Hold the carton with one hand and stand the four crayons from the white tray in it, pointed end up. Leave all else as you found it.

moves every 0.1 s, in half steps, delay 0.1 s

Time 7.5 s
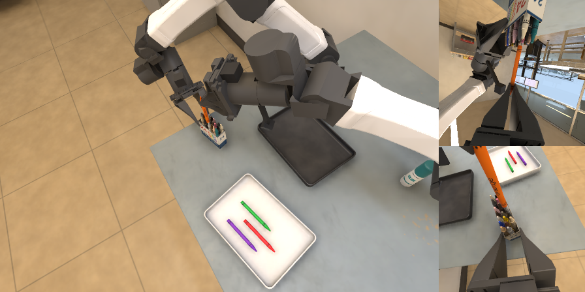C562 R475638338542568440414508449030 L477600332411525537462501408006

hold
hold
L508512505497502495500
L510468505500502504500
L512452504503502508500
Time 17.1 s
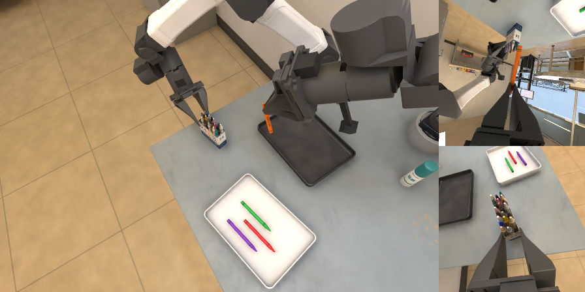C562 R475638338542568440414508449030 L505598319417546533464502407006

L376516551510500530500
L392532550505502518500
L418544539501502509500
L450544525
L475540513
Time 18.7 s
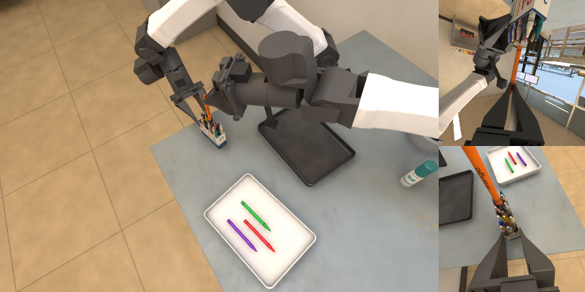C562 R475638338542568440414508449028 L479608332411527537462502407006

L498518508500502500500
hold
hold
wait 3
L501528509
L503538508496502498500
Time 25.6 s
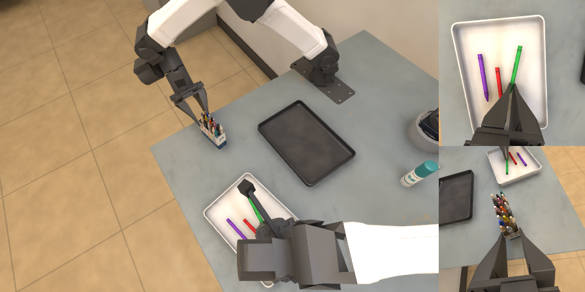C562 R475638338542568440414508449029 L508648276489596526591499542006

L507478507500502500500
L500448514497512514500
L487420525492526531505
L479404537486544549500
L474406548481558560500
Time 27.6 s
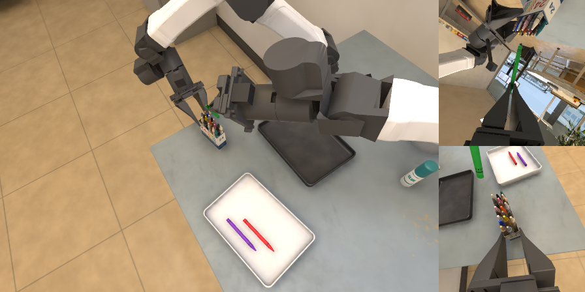C562 R475638338542568440414508449029 L480601326409525534472526407006

L459532550471512533500
L472536537484508520500
L484532520
L493518514
L495510510
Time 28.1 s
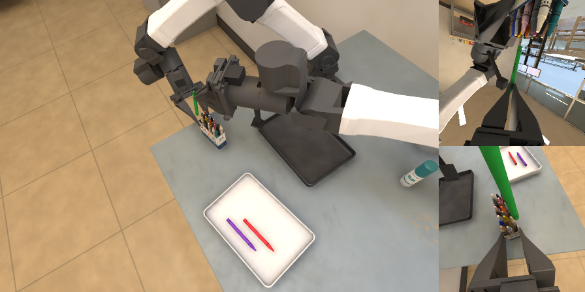C562 R475638338542568440414508449029 L473607335409515538462503408006

L497510509
hold
L498512508
hold
hold
hold
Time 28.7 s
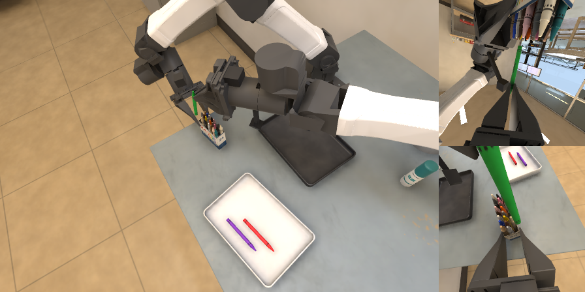C562 R475638338542568440414508449029 L473607335409514538462503408006

L505490508498502501500
L511472510
L515474509497502499500
L514474507
hold
L509462503
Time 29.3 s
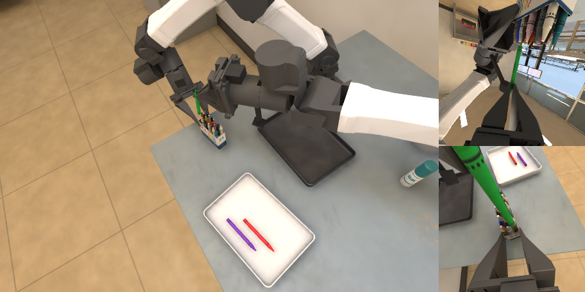C562 R475638338542568440414508449029 L474608337409516539461502408006

L507464503
hold
hold
L501504502496500500500
L498534501493502497500
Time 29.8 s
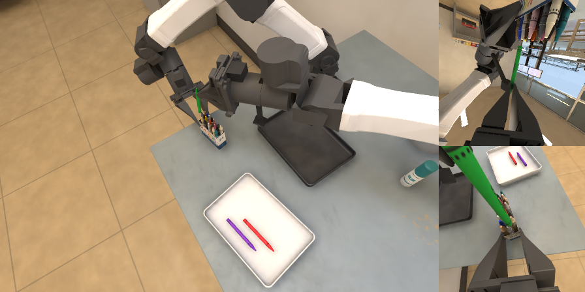C562 R475638338542568440414508449029 L475607337409516539461502408006

L496544505493502497500
L498550508494500494500
L496560500
L494564499495500492500
L496562500496500493500
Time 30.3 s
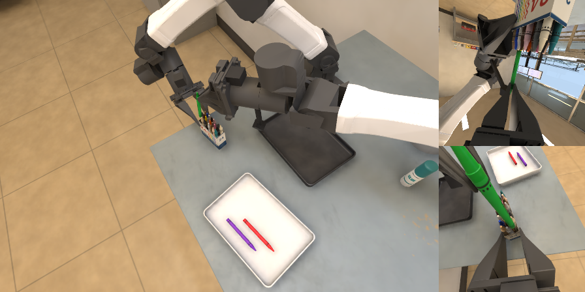C562 R475638338542568440414508449029 L474612337410519539461500408006

L496556500496500493500
L494550499
L494548499498500497500
L494544499498500497500
L496542498
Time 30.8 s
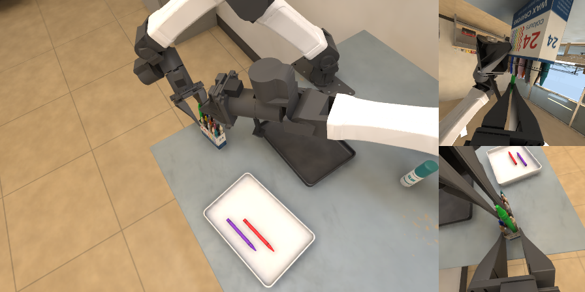C562 R475638338542568440414508449029 L473622337410523538461500408006

L496536498
hold
hold
hold
L498522497498500497510
L498522497498500497507
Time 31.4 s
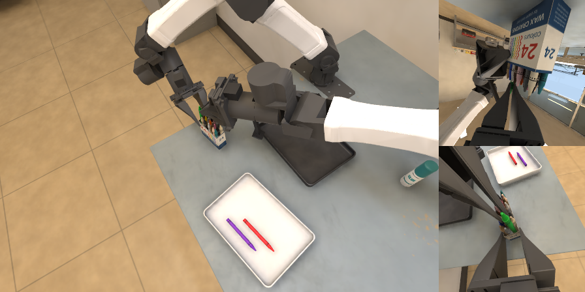C562 R475638338542568440414508449029 L473624337410523538461500408006

hold
hold
L498502497500500500500
L498480497500500504500
L503454486507498503509
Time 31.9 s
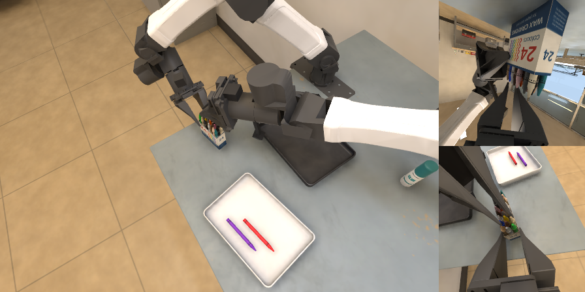C562 R475638338542568440414508449029 L473624337411523538461500408013

L515430469515494497500
L529424448529488482500
R500508500 L540440429543478463500
L544468417552470448500
L549494414556466440500
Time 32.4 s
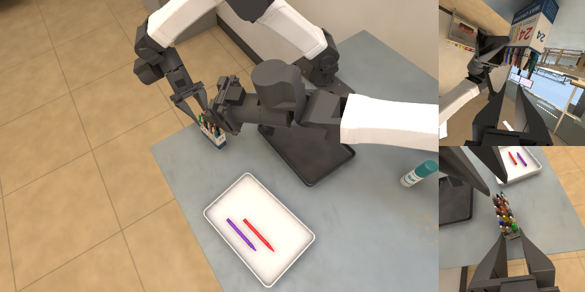C562 R475638338542568440414508449029 L477617329411529535470519407022

L550510415555462438500
L552520414553458435500
L550520415550454437500
L547518418549450440500
L545514419548448441500
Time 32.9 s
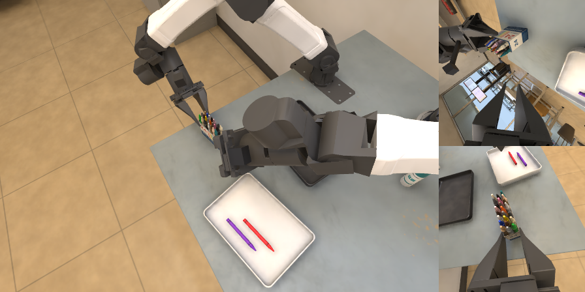C562 R475638338542568440414508449029 L488621308424559527522562425022

L542514418547446444500
L541508419544444446500
L537506421540440448500
L538506423539438446500
L532506427539438449500
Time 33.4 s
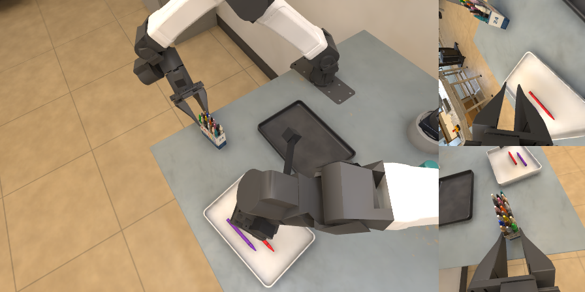C562 R475638338542568440414508449029 L500631287452585523583552479022

L528514429536436448500
L528530429534434445500
L530546433528436444500
L529556438525442446500
L521554451519456459500
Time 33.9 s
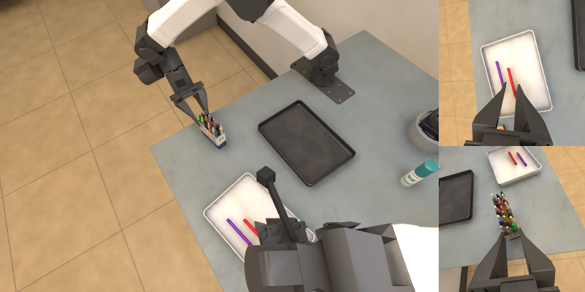C562 R475638338542568440414508449029 L508635270478593528592510538022

L509544473510476479500
L501532487505490492500
L501526494
L501524502
L503522501
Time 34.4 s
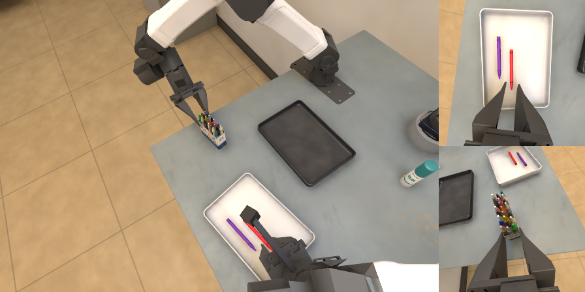C562 R475638338542568440414508449029 L509642265485594531586497551022

hold
L504516502
hold
L503514501502498496500
hold
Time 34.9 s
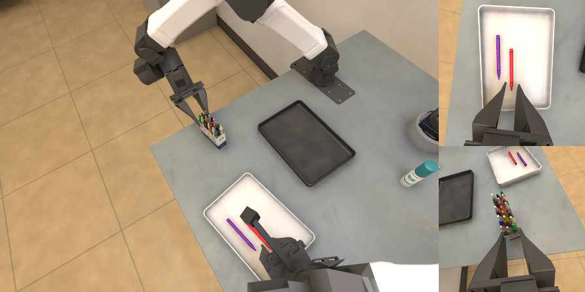C562 R475638338542568440414508449029 L509643265486594531586496551022

L500514500
L500520504
L502526506
L503534508502500496500
L503536508
L503536508502502499500
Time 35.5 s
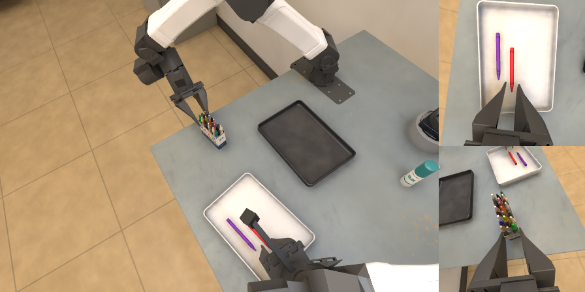C562 R475638338542568440414508449029 L509646265486594531586496551022

L504532509
L504526509
L504522507501502497484
hold
hold
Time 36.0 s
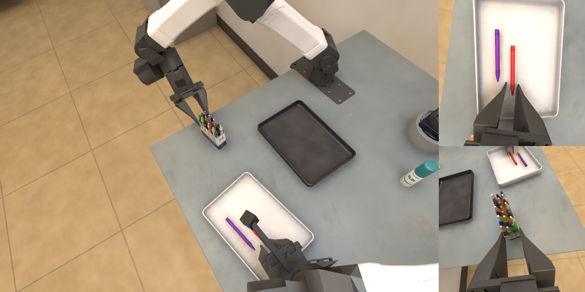C562 R475638338542568440414508449029 L509649266485594532586497551007

hold
L508508505
L509486506500500496497
L505460511498508504500
L493428519491522520500
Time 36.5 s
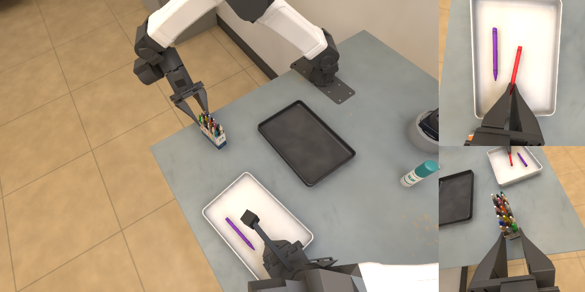C562 R475638338542568440414508449029 L510648266487594532586495551007

L479406530484540539500
L470398546476554556500
L465406556471562562500
L465418563469564563500
L465432568467562559500
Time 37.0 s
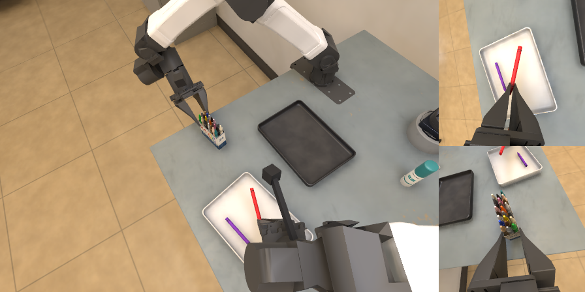C562 R475638338542568440414508449029 L504630278463589526593537506007

L466440569464560559500
L466442572460560559500
L467440574458558560500
L466438577456556561500
L467436578455552563500
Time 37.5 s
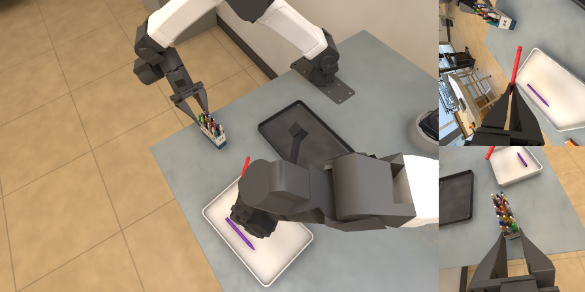C562 R475638338542568440414508449029 L496621293438575524561565454007

L467436578453550564500
L467436578452548562500
L465438579447546562500
L463438583446542564500
L458448586444540565500
